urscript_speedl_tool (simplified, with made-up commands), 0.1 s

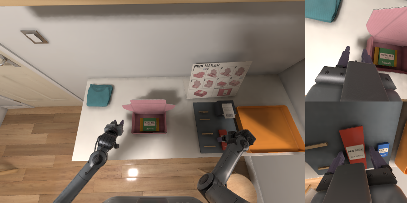R 527 905 56, 1 100 0, 100 -1 3, 80. L -223 778 155, 0 79 61, 100 0 0, 39. Base. Head 0 69. Camera 933, 0 93 36, 100 0 0

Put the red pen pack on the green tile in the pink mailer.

right: speedl(in_tool([0.001, -0.001, 0.006, 0.03, 0.00, 0.03]), a=5)
right: rq_move(134)
left: speedl(in_tool([0.000, 0.000, 0.000, 0.00, 0.00, 0.00]), a=5)
left: rq_move(149)
set_base([0.000, 0.000, 0.00])
set_head([0.00, 0.00])
